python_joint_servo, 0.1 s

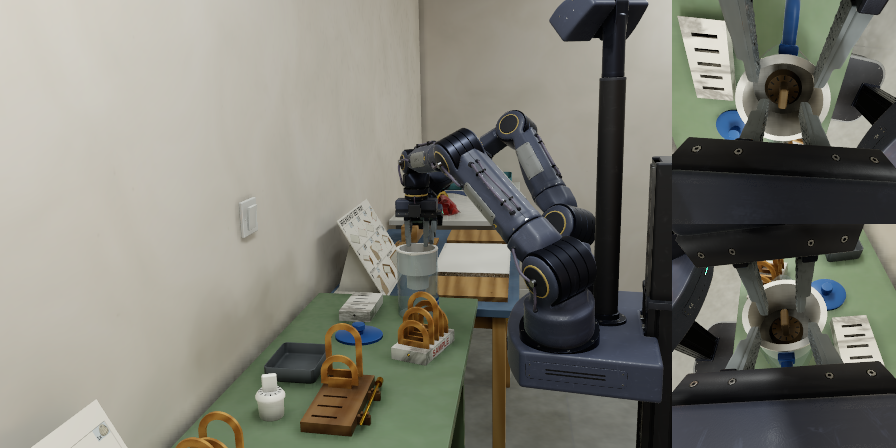R joints 33 32 14 86 23 81 -122, 459 -239 209, -9 82 -57, 99 11 0, 56. L joints -42 62 12 54 -24 81 -27, 453 -192 212, 0 0 -100, -99 -11 0, 36. Torso joints 512. Base. Camera -6 1495 628, 38 -91 -20, -93 -37 -5
right.servo_j([0.576, 0.560, 0.249, 1.500, 0.406, 1.422, -2.132])
right.gripper.move(0.056)
left.servo_j([-0.738, 1.082, 0.216, 0.940, -0.424, 1.422, -0.471])
left.gripper.move(0.036)
torso.move(0.512)
base.move(0.000, 0.000, 0.000)

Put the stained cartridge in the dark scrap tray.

right.servo_j([0.574, 0.560, 0.247, 1.502, 0.400, 1.415, -2.131])
left.servo_j([-0.724, 1.105, 0.208, 0.992, -0.431, 1.347, -0.460])
